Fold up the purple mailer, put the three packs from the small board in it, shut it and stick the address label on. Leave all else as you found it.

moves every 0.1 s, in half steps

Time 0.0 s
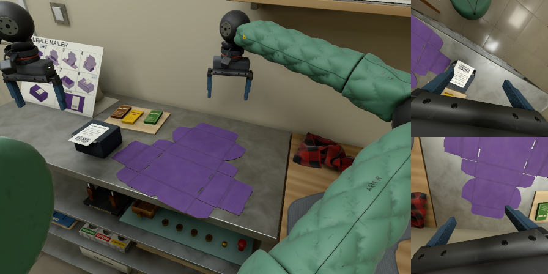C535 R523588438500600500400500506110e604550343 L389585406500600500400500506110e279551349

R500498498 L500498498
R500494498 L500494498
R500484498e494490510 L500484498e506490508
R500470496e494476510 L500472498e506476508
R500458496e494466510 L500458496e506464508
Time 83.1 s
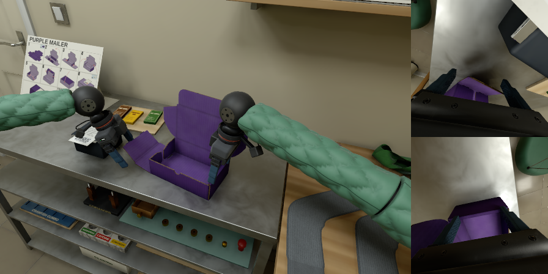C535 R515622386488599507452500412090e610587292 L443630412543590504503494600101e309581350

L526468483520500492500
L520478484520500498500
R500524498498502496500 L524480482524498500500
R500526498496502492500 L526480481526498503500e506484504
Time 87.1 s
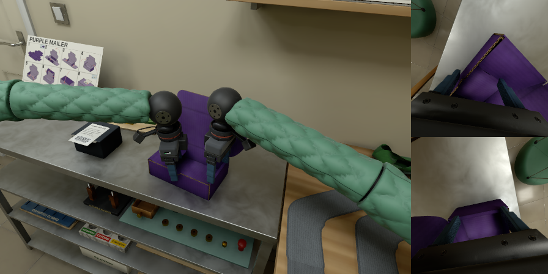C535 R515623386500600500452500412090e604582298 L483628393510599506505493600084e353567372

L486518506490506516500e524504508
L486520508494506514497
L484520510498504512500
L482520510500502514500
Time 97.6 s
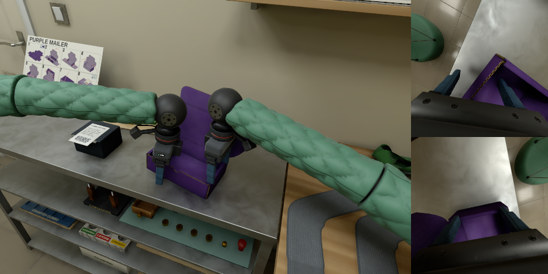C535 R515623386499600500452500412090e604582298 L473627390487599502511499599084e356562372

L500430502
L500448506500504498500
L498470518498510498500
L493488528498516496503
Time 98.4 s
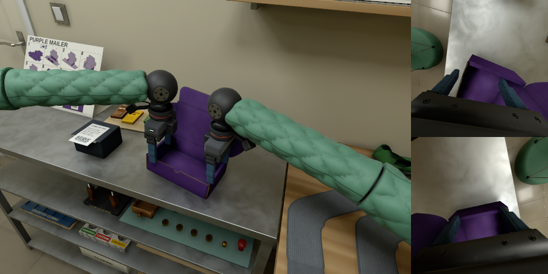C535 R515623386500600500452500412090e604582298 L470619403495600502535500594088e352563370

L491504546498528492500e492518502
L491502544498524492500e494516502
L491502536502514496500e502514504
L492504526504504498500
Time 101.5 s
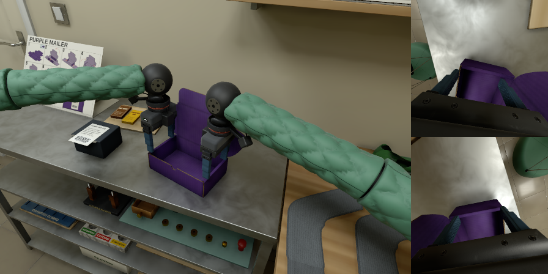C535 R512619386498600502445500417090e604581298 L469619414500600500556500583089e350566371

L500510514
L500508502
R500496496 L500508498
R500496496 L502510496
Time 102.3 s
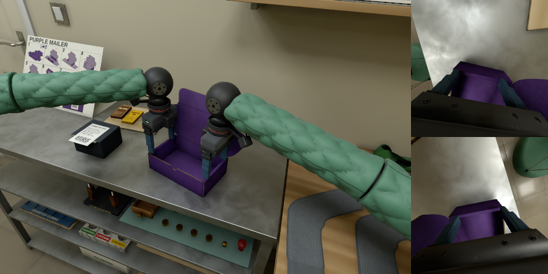C535 R512618386498600502445500416090e604581298 L469622416500600500556500583089e351568371

L500524498
hold
hold
hold
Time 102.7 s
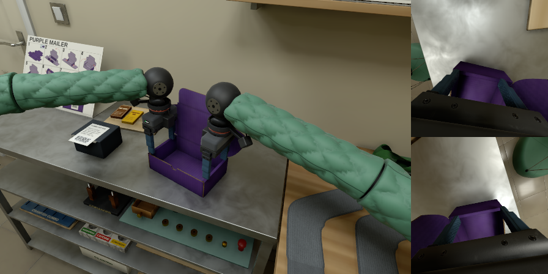C535 R512619386498600502445500416090e603581298 L469622416500600500556500583089e351568371

hold
hold
R500498500
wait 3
R504482496502502504486 L502526498e508508504
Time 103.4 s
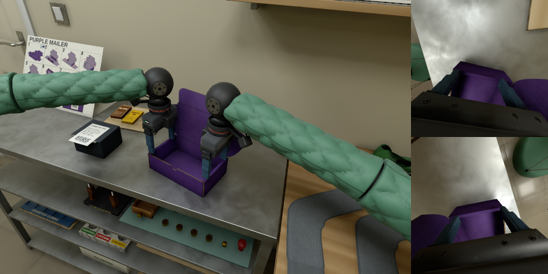C535 R512619386497600502445500417090e603581298 L469622416500600500556500583089e351568371

R510464492504502506460 L502530498e512512506
R518438486508502510460
R522420482510502514460 L502530498
R530408487512502516460e531480463
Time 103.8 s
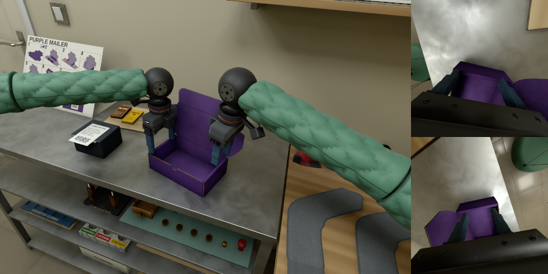C535 R516605383489599508443500418048e608579293 L469623416500600500556500583089e351567371

R536410499510502518460
R544428523504502514462
R551448549498500512500
R555468569494500508500
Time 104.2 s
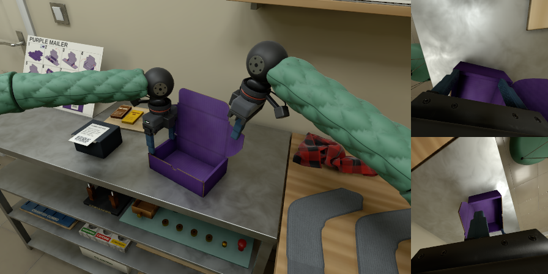C535 R526592390480597510443496418000e611576289 L469623416499600501556500583089e352567371

R557480577494500506500e473498529
R545498567494500506500
R531516547496500506500
R514546524496502508500
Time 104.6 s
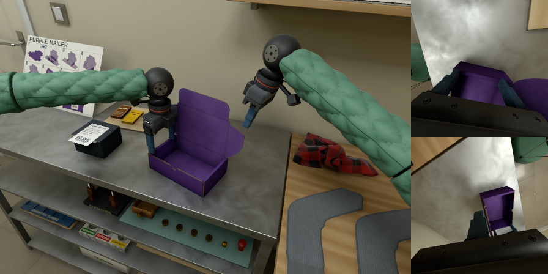C535 R534593402475597505443490418000e607576294 L470623416499600500556500583089e352567371

R502570508496502508500
R496582500496502510500e504554504
R494582498496500510500e504552502
R492570494498500508500
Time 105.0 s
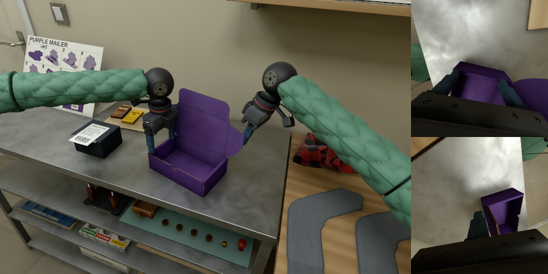C535 R533610403469595502444483419000e608586293 L470623416499600501556500583089e351567371

R488552488500500506500
R486530480504502506500
R486510476510502504500
R485500474514502504500
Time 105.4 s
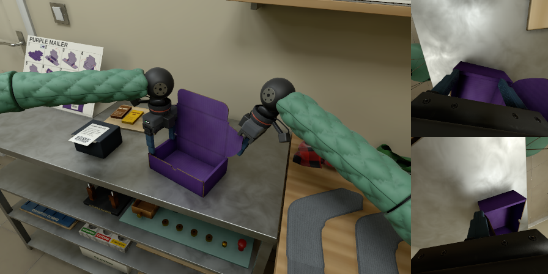C535 R530616399466594507443485419000e612592290 L470623416499600501556500583089e351567371

R484496478518502504500
R484494482518500504500
R484492484520500500500
R478492486526500499500e516506478
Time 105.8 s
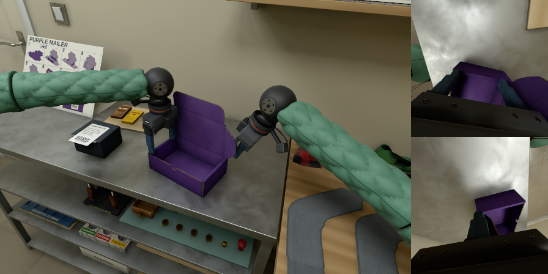C535 R527615395465591521443496418000e616595285 L470623416499600501557500582089e351567371

R472490485532500497500e518504476 Le508522506
R468486487536498495500
R466484491536496493500
R460484495536496491500
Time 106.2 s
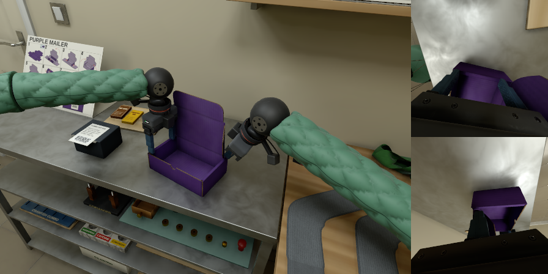C535 R521613394469585543444520420000e620595279 L469623416499600501557500582089e351567371

R462484501534498489500
R464486509532498487500
R468488515528498487500
R474492517522498488500
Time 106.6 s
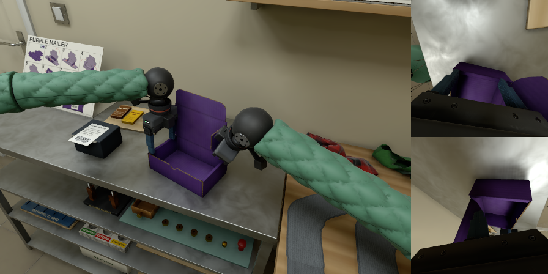C535 R514611396476576560448542426000e619595280 L469623416499600501557500582089e352567371

R480494520518498492500e490498516
R484494526516498492500e486502518 Le506522506
R485494534518498492500e484506524 Le506518506
R489494536514498492500
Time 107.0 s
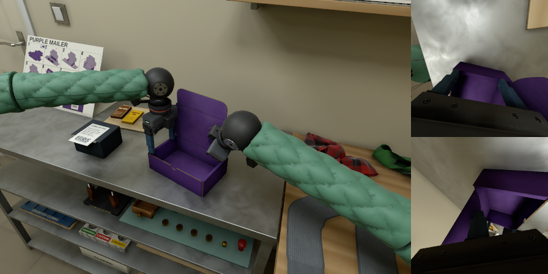C535 R511610402480570568451553431000e617594283 L470623416499600501557500582089e352567371

R497498532512498494500
R505496528510498496500
R509498528508500496500
R507496528508500496500
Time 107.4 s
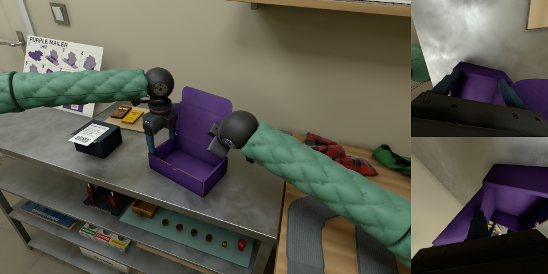C535 R512610407481567572454559434000e615595285 L470623416499600501556500583089e352567371

R506496524508498498500
R506498516
R504500508502500500500 L502530496
hold
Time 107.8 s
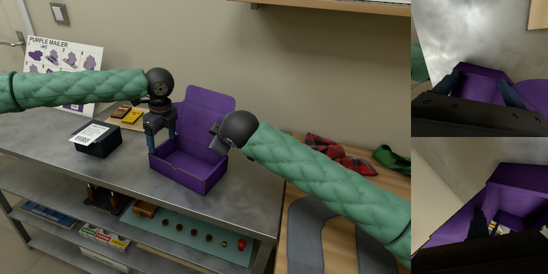C535 R513610410481565574455561435000e615595286 L470623416499600501555500583089e352567371

hold
hold
R492496488498500502500
R483496474492500504500
R475494460488500506500
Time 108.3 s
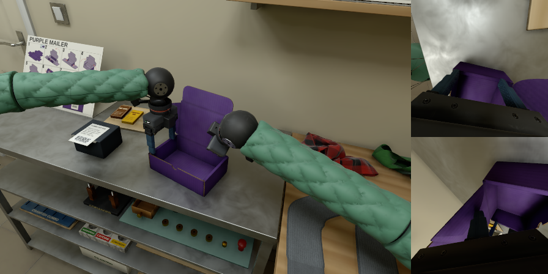C535 R511609408481566573454559434000e615595286 L470623416499600501555500583088e352567371

R473492451484502506500
R479494454484502506500e500490502
R485496462484500506500e500490500 Le506518506
R493498468482500506500
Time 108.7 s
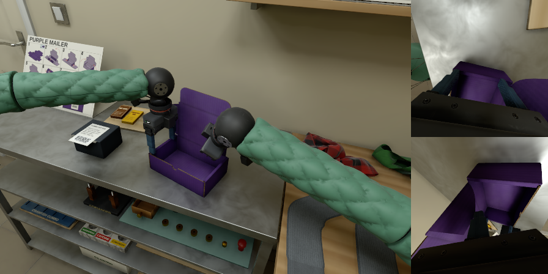C535 R507608399478573565451550428000e615592286 L470623416499600500555500583088e352567371

R497498470478502508510
R501498468474504509507
R503500464470502509508 L498528498
R505500466470502509500 L498516500
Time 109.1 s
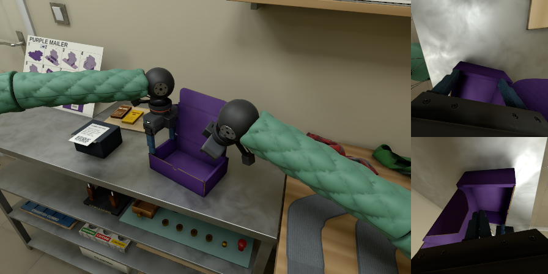C535 R507609392475582552447533422004e615591286 L470623416500600500555500583088e352567371

R507502470472502509508 L494502500
R508502476478502508500 L492484502
R512504476482502506522 L486468502
R523506472482502504500 L476458496
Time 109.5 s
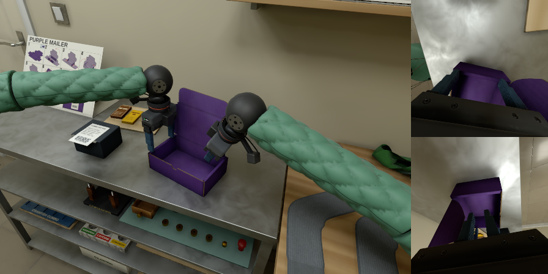C535 R509610388470588538444516419033e616591285 L468620417500600500556500583089e350566371

R535512471480500504513 L466462493502504500500
R534514475482500504500e510512486 L462476503500508500500e492504498
R528516483486500504513e508512490 L464488519500514500500e492506498
R512520496492500504500e498514502 L465492535500518500500e496506500
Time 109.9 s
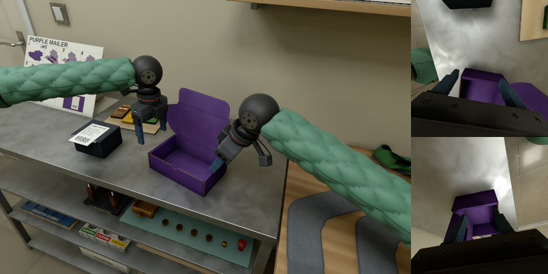C535 R515613383468591527444505418059e619592281 L461615418500600500560500580089e345565368

R498526508494500502516 L465492543500520500497
R490528514496500502500 L467492543500518500500
R490530514496500502500 L473492539500518500500
R494524508 L479490536502518500500
